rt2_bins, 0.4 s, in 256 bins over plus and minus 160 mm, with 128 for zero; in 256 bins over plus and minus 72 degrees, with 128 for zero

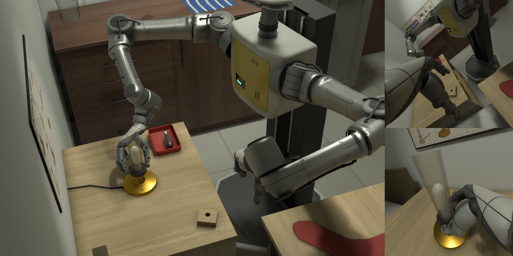R 608 32 81, 8 69 -72, 99 -13 -1, 52, tips 13 17 134, 27 85 136, 7 86 135, -11 44 62. L 430 439 264, 0 0 -100, 28 96 0, 104, tips 9 10 133, 25 -108 136, 7 -112 135, -11 -44 71. Base. Camera 985 1161 1228, -36 -68 -64, -86 50 -5

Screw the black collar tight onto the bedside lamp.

0 128 128 129 129 128 61 162 128 127 128 128 128 128 128 128 128 128 130 127 128 128 128 128 128 128 0 128 128 128 128 128 128 128 128 128 128 128 128 128 128 128
